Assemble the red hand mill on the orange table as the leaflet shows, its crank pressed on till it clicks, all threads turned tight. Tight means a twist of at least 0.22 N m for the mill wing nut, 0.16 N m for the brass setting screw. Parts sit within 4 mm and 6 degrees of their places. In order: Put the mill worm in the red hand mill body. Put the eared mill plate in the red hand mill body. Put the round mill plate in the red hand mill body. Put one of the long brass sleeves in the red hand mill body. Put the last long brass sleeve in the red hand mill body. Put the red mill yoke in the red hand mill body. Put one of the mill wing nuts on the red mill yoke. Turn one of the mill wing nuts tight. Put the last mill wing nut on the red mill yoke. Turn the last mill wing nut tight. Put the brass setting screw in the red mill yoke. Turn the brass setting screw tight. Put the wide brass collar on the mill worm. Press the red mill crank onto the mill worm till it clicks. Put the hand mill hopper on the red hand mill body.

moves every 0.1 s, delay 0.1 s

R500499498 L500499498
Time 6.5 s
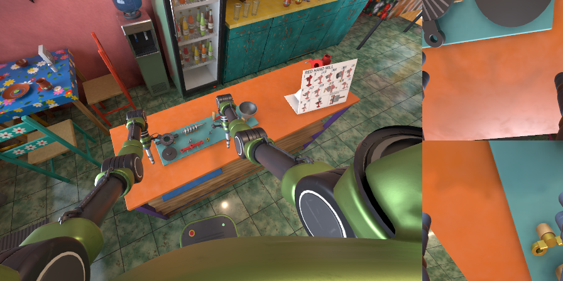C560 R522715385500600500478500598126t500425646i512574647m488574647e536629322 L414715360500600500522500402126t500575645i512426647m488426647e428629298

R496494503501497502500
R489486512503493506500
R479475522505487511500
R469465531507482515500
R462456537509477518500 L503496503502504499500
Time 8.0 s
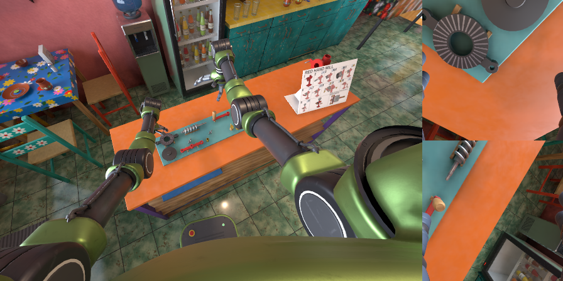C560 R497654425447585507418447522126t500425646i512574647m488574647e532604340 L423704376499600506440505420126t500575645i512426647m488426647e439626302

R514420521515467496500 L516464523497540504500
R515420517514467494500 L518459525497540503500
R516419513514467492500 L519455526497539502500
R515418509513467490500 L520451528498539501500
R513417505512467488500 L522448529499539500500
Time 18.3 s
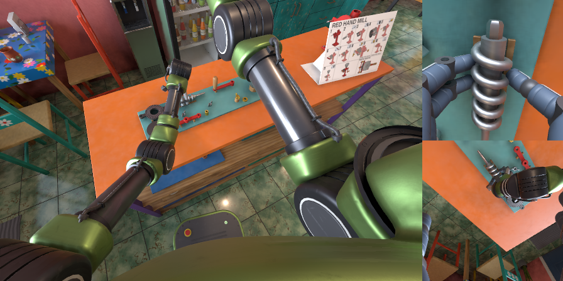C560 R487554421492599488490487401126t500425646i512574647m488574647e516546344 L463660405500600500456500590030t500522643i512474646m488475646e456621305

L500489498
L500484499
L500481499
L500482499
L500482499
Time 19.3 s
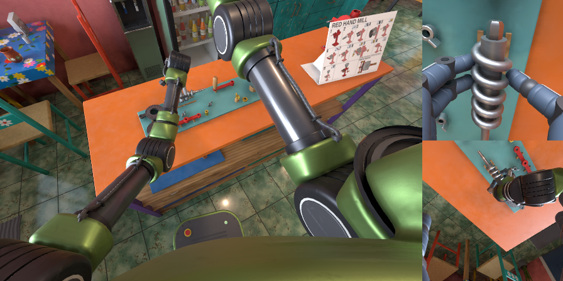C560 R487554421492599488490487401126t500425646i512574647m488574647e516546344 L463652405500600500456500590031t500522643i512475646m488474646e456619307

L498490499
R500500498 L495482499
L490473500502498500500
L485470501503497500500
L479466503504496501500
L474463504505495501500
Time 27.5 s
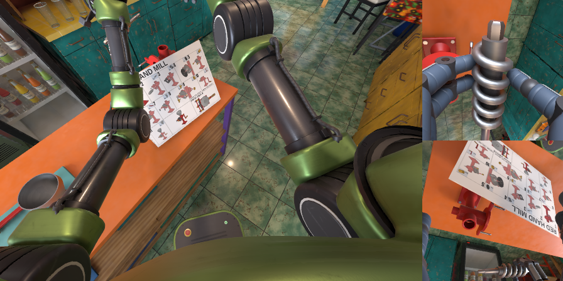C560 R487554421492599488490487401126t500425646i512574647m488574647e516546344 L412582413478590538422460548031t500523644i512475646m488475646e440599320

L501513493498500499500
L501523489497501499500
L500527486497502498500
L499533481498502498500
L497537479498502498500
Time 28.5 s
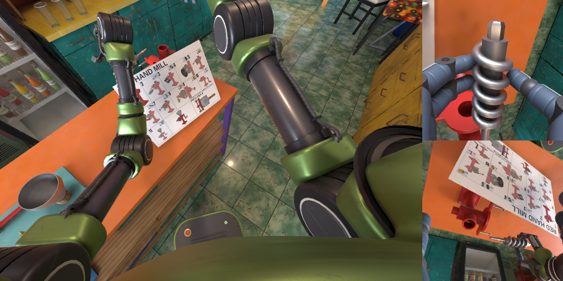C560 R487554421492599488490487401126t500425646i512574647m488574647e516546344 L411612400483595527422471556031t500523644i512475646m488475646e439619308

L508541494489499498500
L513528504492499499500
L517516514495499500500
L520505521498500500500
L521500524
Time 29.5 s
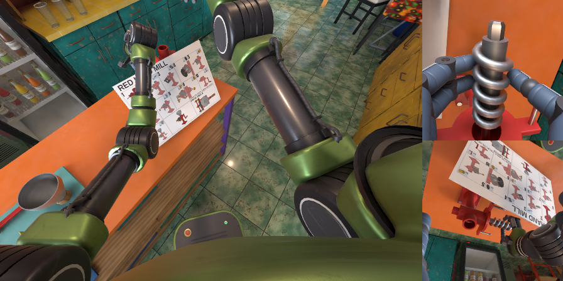C560 R487554421492599488490487401126t500425646i512574647m488574647e516546344 L423625412484598515422478558031t500523644i512475646m488475646e445611314

hold
hold
hold
L501497500501500500500
L502497501502500500500
L503497503
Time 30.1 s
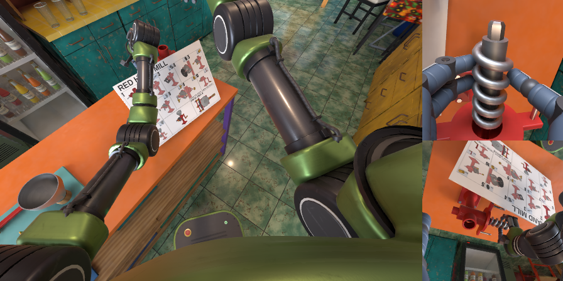C560 R487554421492599488490487401126t500425646i512574647m488574647e516546344 L424625413484597516422478558031t500523644i512475646m488475646e445610315

L504497503
L505497504
L505497505
L505497505
L505497505501500500500
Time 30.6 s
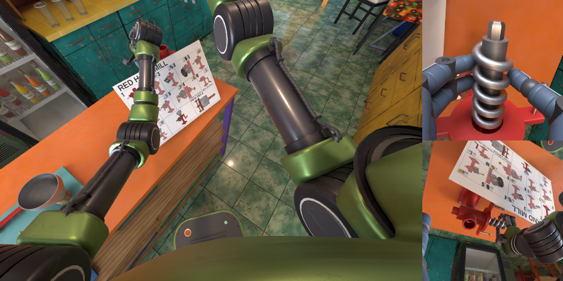C560 R487554421492599488490487401126t500425646i512574647m488574647e516546344 L426625416484597516422478558031t500523644i512476646m488475646e446607316

L504497503
hold
hold
Lt500460479m500539478
hold
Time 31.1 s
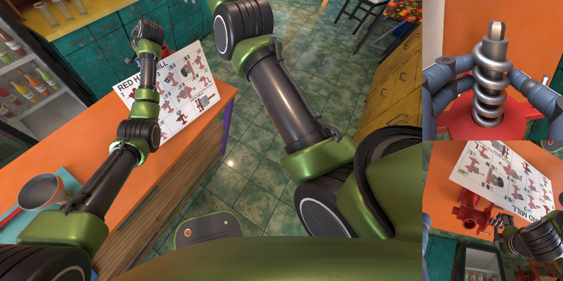C560 R487554421492599488490487401126t500425646i512574647m488574647e516546344 L427625417484597517422477558031t500523644i512476645m488476646e447606316

hold
L504497504
L508497509
L512497514
L512497515
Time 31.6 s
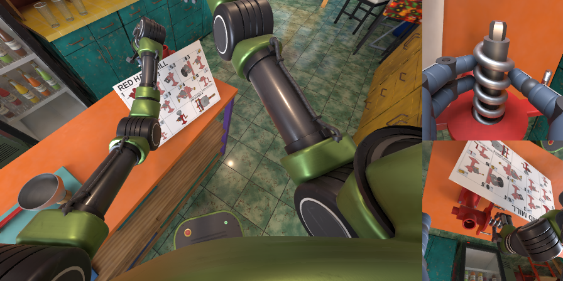C560 R487554421492599488490487401126t500425646i512574647m488574647e516546344 L429625420484597516422477558031t500524645i512476645m488476645e448603318

L510497512
L507496508
L504496503
hold
hold
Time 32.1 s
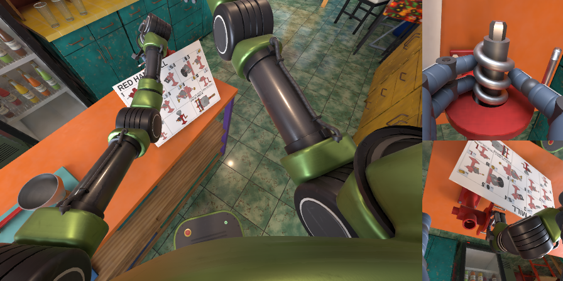C560 R487554421492599488490487401126t500425646i512574647m488574647e516546344 L432625424484597517422477558031t500524645i512477645m488476645e449598320

hold
L500498498t500477492i500520493m500521492
Lt500499500i500501500m500501500
Lt500501500i500499500m500499500
Lt500502499i500498500m500498500
Lt500503500i500497500m500497500
Lt500508500i500493500m500493500
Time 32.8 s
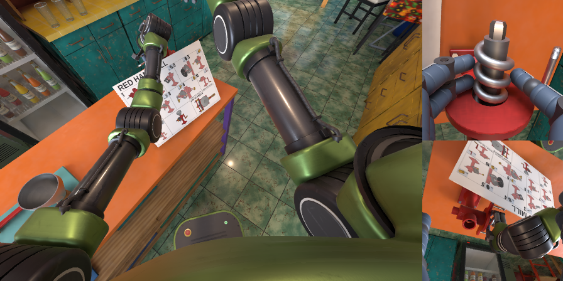C560 R487554421492599488490487401126t500425646i512574647m488574647e516546344 L432625424484597517422477558037t500527645i512473646m488473646e449598320

Lt500508500i500491500m500491500
Lt500506500i500494501m500494500
hold
Lm500499501
hold
hold
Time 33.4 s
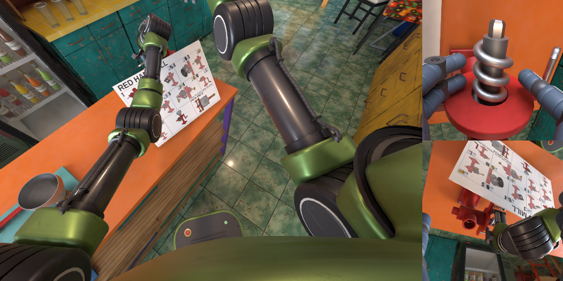C560 R487554421492599488490487401126t500425646i512574647m488574647e516546344 L432625424484597517422477558054t500536645i512465647m488465647e449598320

L491499487501500502500
L482499474502500504500
L474500461504500505500
L471499458505500506500
L471495469506500509500
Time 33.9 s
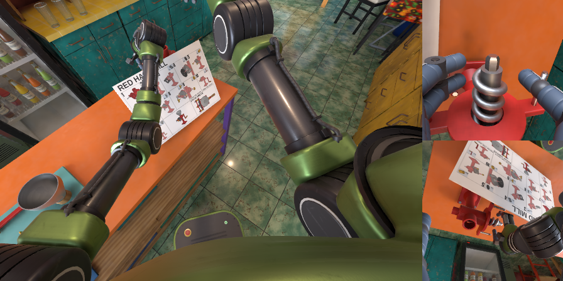C560 R487554421492599488490487401126t500425646i512574647m488574647e516546344 L424625414479596521423471557054t500536645i512465647m488465647e446612313

L474490485507500512500
L480487501508499512500
L487489510507500511500
L498492515505500507500
L507495517503500504500
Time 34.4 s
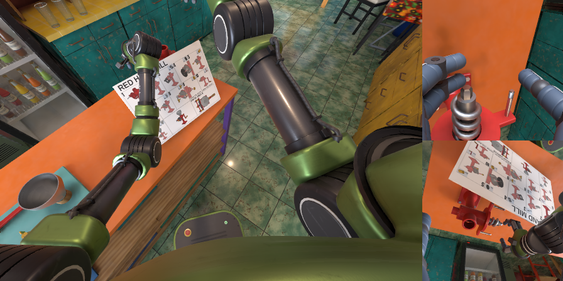C560 R487554421492599488490487401126t500425646i512574647m488574647e516546344 L416621414465589530428454553054t500536645i512465647m488465647e446618309

L513497519
L515498520
L515499519
L513499516m500502499
L510499512
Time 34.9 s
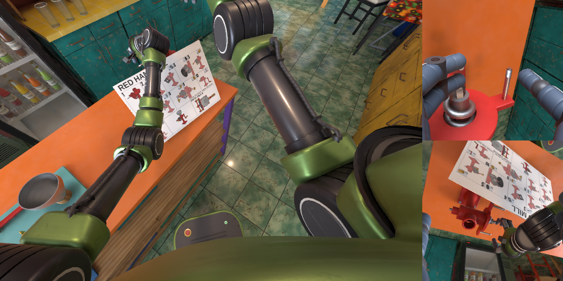C560 R487554421492599488490487401126t500425646i512574647m488574647e516546344 L421621422464588531429453552054t500536645i512465647m488464647e449611314

L507499508
L504499504
Lm500501500
hold
L501499499
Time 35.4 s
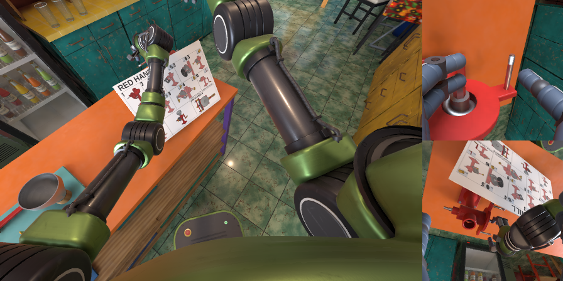C560 R487554421492599488490487401126t500425646i512574647m488574647e516546344 L423621424464588531429453552053t500536645i512465647m488465646e449608316

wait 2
L496493489500500499500t500495500i500505500m500505500
L490488479500500497500
L477485466501499489500t500495500i500505500m500505500
L465488457502500480500t500495500i500505500m500505500
L455493448504501473500t500499500i500501500m500500501
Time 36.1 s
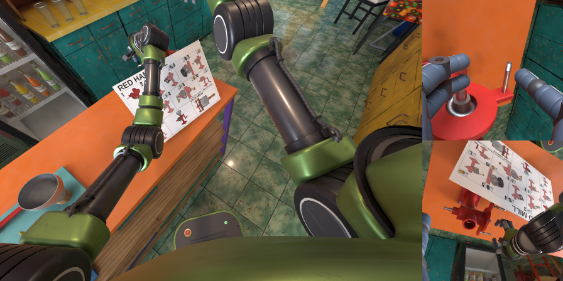C560 R487554421492599488490487401126t500425646i512574647m488574647e516546344 L419617417470590532426457551044t500531645i512470647m488470646e444614312

L451500442505503470500t500488497i500509498m500509498
L455507436505504470500t500498500i500502500m500502500
L462513432505505472500t500488497i500510498m500510498
L473519428504505475500t500504502i500498501m500498501
L483524427504505477500i500498501m500498501
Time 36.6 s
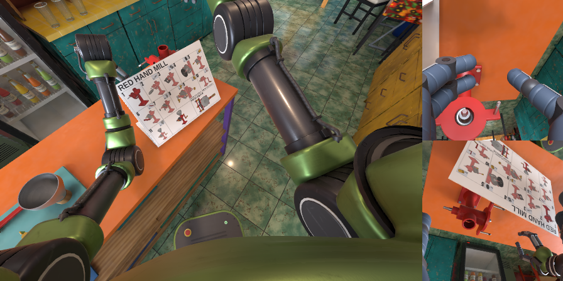C560 R487554421492599488490487401126t500425646i512574647m488574647e517546344 L402619392511592539416487553026t500521644i512478645m488478646e425630297

L494527427503505478500t500506502
L504530428502505478500
L515531430501505477500
L524532433499505476500
L534532438498505475500
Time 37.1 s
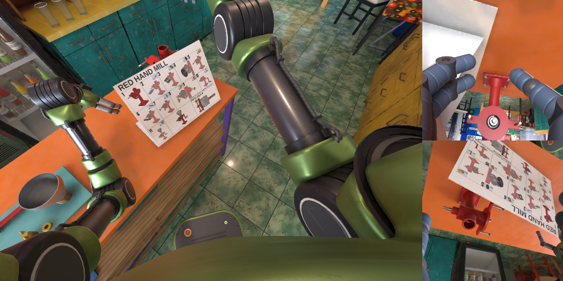C560 R487554421492599488490487401126t500425646i512574647m488574647e517546344 L402631362542581540420512559035t500527646i512475647m488475647e422645272

L541532444497505474500
L547529454497504473500
L548526465496503475500
L542520479496502480500
L533514491497502487500
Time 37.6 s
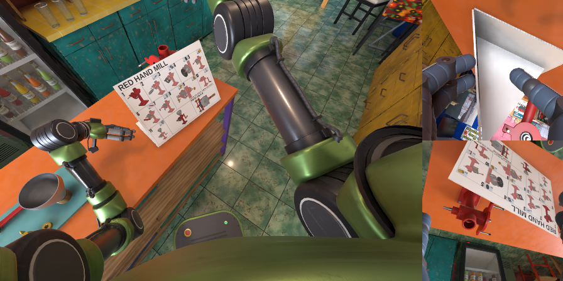C560 R487554421492599488490487401126t500425646i512574647m488574647e516546345 L420643342571562534433541562035t500527646i512475647m488475647e431654253

L521508498498501493500
hold
hold
hold
hold
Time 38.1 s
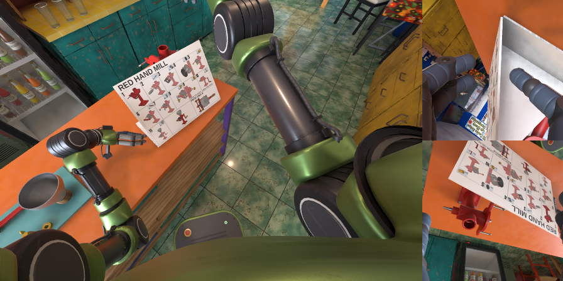C560 R487554421492599488490487401126t500425646i512574647m488574647e516546345 L427646341576556532438548562035t500527646i512475647m488475647e433654251

hold
hold
L501500500
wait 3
L509502505
L518505511
L525508516
L526509516
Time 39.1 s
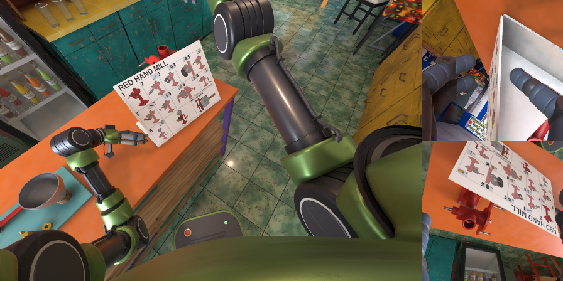C560 R487554421492599488490487401126t500425646i512574647m488574647e516546345 L430647343576556532438548562035t500527646i512475647m488475647e434654251

L524507509
L522504499
L519501491
L517500486
L516499485
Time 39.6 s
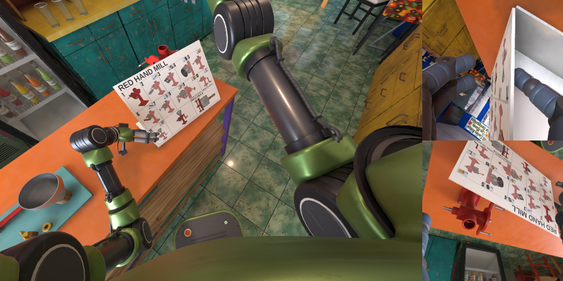C560 R487554421492599488490487401126t500425646i512574647m488574647e516546345 L439650345576557532438548562036t500527646i512475647m488475647e437655247

L514499485
L513499487
L509499488t500500499
L500497488
L489494488t500499499
